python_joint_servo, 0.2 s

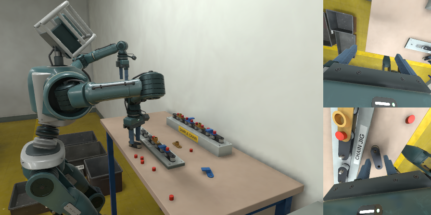R joints 102 37 -114 127 -92 71 -35, 329 -116 886, 0 0 -100, -83 -56 0, 38. L joints 128 64 -104 96 109 -108 32, 421 365 1130, 0 0 -100, 0 -100 0, 110. Torso joints 372. Base. Camera 3 -1126 1316, 41 88 -25, 91 -42 0
right.servo_j([1.783, 0.639, -1.992, 2.225, -1.612, 1.234, -0.612])
right.gripper.move(0.038)
left.servo_j([2.236, 1.123, -1.821, 1.671, 1.894, -1.892, 0.567])
left.gripper.move(0.110)
torso.move(0.372)
base.move(0.000, 0.000, 0.000)

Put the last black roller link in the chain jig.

right.servo_j([1.755, 0.634, -2.011, 2.218, -1.651, 1.217, -0.602])
